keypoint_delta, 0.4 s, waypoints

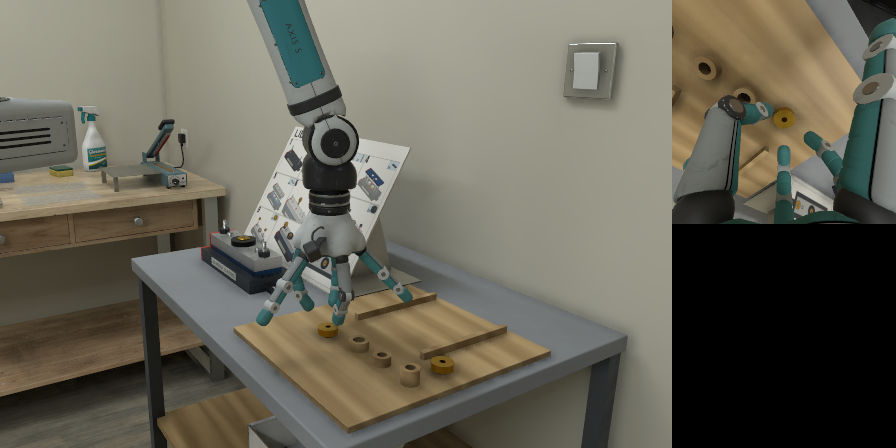R -8 357 848, 0 100 0, -40 0 92, 53, tips 0 -34 147, 113 -36 129, 20 28 147, -20 27 147, -113 -37 129. Base. Camera 413, 0 26 97, 100 -1 0

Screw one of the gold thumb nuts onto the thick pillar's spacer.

R499506501498500506503500493t500505500i500500500m498497500r502497500l500500500 B500500500
